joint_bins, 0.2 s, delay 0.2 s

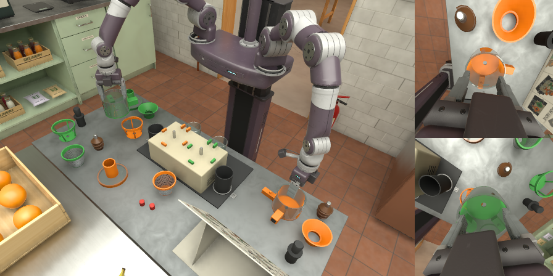R joints 13 44 22 78 0 37 -61, 506 -290 230, -1 0 -100, 75 -67 -1, 82. L joints 54 50 29 82 0 19 34, 300 520 131, 0 0 -100, 100 -2 0, 62. Torso joints 860. Base. Camera 964 642 903, -56 -47 -68, -67 74 4

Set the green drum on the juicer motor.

107 122 129 133 129 129 175 244 128 128 128 128 128 128 128 168 128 128 128 128
